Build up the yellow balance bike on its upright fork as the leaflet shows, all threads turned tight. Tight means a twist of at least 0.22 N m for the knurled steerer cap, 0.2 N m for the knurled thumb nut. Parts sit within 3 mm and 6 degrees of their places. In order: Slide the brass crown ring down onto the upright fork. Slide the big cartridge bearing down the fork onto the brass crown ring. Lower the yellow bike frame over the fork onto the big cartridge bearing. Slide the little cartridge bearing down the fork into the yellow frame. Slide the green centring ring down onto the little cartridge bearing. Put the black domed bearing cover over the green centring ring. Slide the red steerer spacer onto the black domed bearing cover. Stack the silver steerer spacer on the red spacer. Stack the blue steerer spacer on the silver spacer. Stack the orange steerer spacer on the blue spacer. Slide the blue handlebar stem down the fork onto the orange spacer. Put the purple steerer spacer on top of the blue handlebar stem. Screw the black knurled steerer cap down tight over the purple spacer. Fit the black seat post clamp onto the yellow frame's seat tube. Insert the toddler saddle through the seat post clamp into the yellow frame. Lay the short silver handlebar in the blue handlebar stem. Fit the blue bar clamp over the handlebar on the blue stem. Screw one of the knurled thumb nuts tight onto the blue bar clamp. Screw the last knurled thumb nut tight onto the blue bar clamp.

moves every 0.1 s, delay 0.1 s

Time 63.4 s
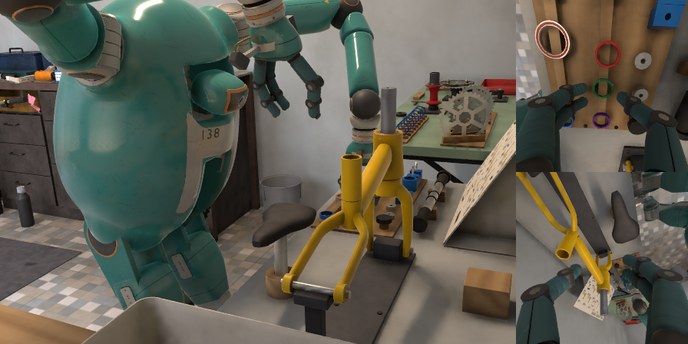C517 R512542465527593524434500575058t500462645i512537647m488537647e435493408 L559624569498600501589502454041t500530645i512472646m488472646e557513622

L500513500
L500511499
L500506500
hold
hold
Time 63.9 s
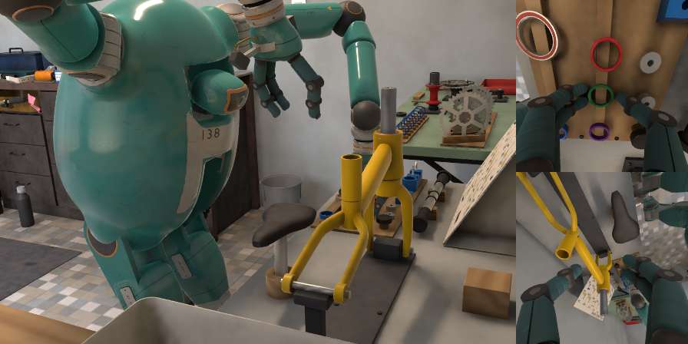C517 R512542465527593524434500575058t500462645i512537647m488537647e435493408 L560630569498600501589502454041t500530645i512472646m488472646e558517620

Lt500496500i500503500m500504500
Li500504500m500505500
Lt500496500
Lt500496500i500504500m500505500
Lt500496500i500504500
Lt500498500i500501500m500501500
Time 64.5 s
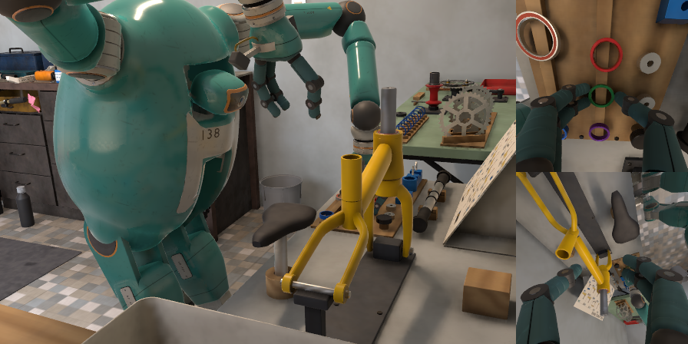C517 R512542465527593524434500575058t500462645i512537647m488537647e435493408 L560630569499600501589502454033t500526645i512475646m488476646e558517620

Lt500493498i500504499m500505499
Lt500488496i500508498m500509497
Lt500486495i500509497m500510496
Lt500486496i500511497m500511497
hold
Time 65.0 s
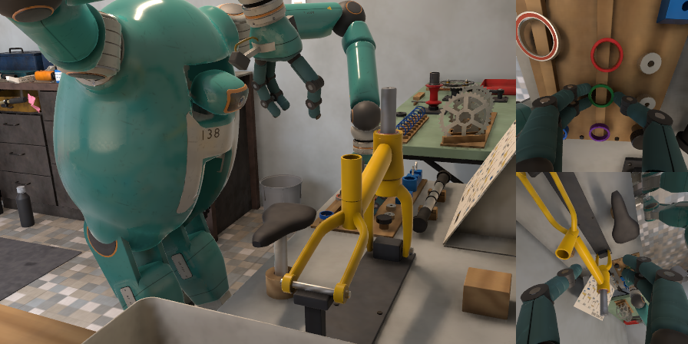C517 R512542465527593524434500575058t500462645i512537647m488537647e435493408 L559630569498600501589502454029t500524645i512477646m488478646e558517620

hold
L500488500
L500475498e497482505
L500463492e496476504
L500456485
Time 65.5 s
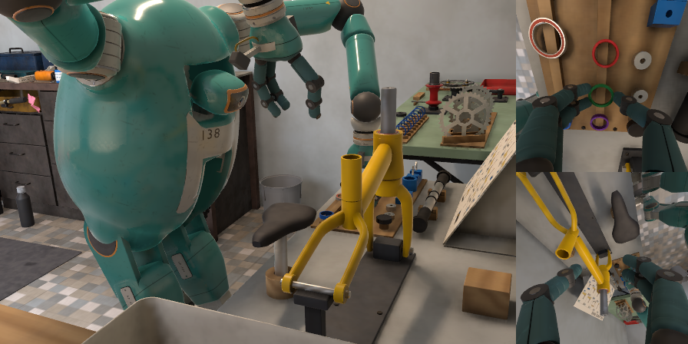C517 R512542465527593524434500575058t500462645i512537647m488537647e435493408 L559623568499600501589502454029t500524645i512477646m488478646e557513621

L501452476
L501452472501500501500
L501451470
L501449469e502476485
L501450469e502477482
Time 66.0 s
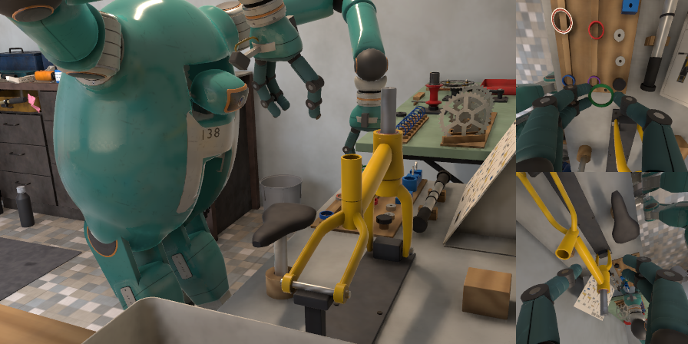C517 R512542465527593524434500575058t500462645i512537647m488537647e435493408 L560599556498600501589502454029t500524645i512477646m488478646e556501619

L501451469e501478483
L502449469
L501451469
L501451469
L502450469
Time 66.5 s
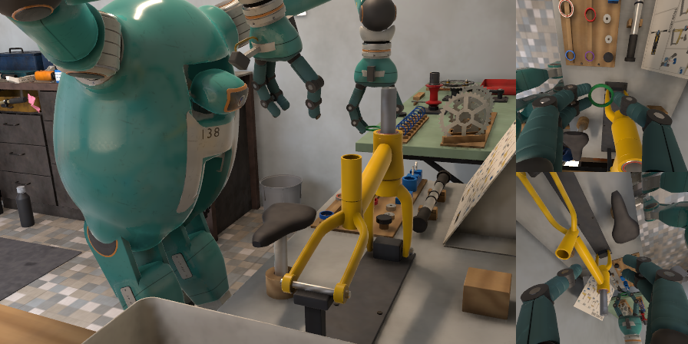C517 R512542465527593524434500575058t500462645i512537647m488537647e435492408 L559568537498600501589502454029t500523645i512477646m488478646e556489609

L502450469
L501451469e497479472
L501451469e495478471
L501453468
L501470463
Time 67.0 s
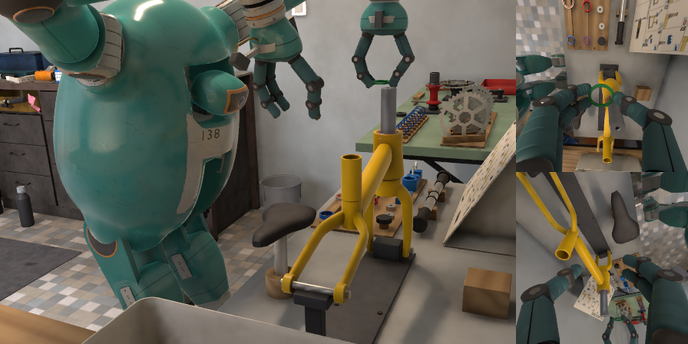C517 R512542465527593524434500575058t500462645i512537647m488537647e435493407 L559540520498600501589502454029t500523645i512477646m488478646e554478595

L502494460
L502510469
L501516482
L501512493
hold
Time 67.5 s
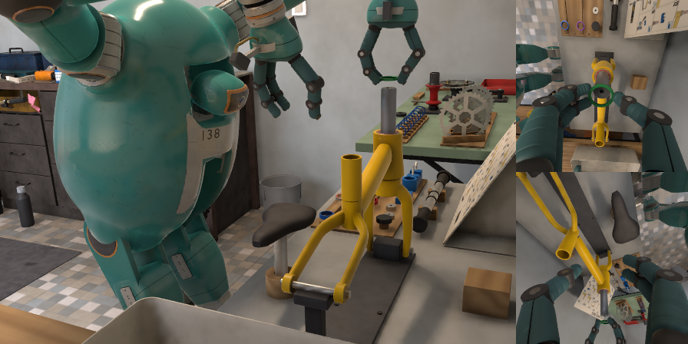C517 R512542464527593524434500575058t500462645i512537647m488537647e435493408 L559540504498600501589503454029t500523645i512477646m488478646e554478578

hold
hold
L499504500
L499508500
L500510500
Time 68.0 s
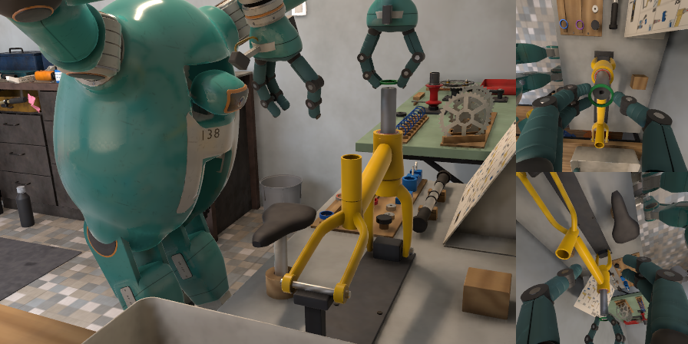C517 R512542465527593524434500575058t500462645i512537647m488537647e435493408 L559541504498600501589502455029t500523645i512477646m488478646e554478578

L500513500
L500519500
L500526500
L500531500
L500532500
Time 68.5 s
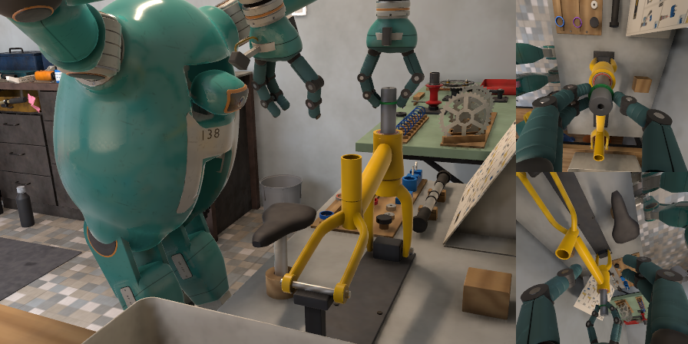C517 R512542465527593524434500575058t500462645i512537647m488537647e435493408 L559552504498600501589502454029t500524645i512477646m488478646e556482577

L500525500e503508497
L500516500
L499508500
hold
L500500500
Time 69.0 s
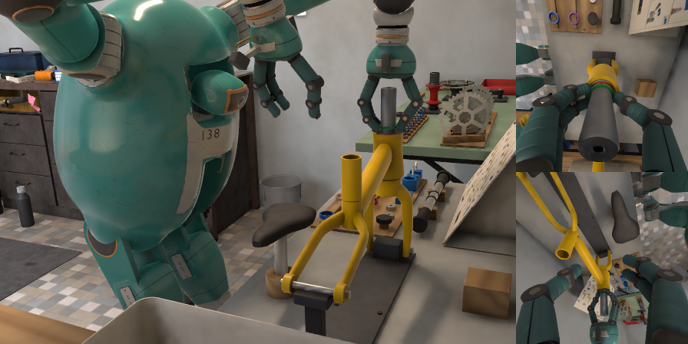C517 R512542465527593524434500575058t500462645i512537647m488537647e435493408 L559562504498600501589502454029t500524645i512477646m488479646e558487576

hold
Lt500490497i500508498m500508498
Lt500497499i500503499m500503499
Lt500501500i500499500m500499500
Lt500502500i500498500m500498500
Lt500503500i500497500m500497500
Lt500504500i500496500m500496500
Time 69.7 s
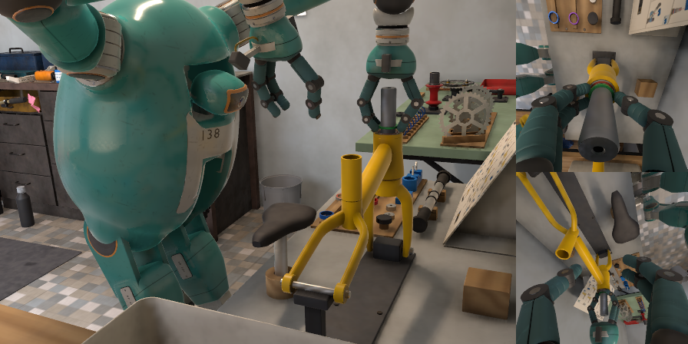C517 R512542465527593524434500575058t500462645i512537647m488537647e435493408 L559562504498600501589502454032t500526645i512476646m488477647e558487576

Lt500505500i500494500m500493500
Li500496500
hold
hold
L500499501
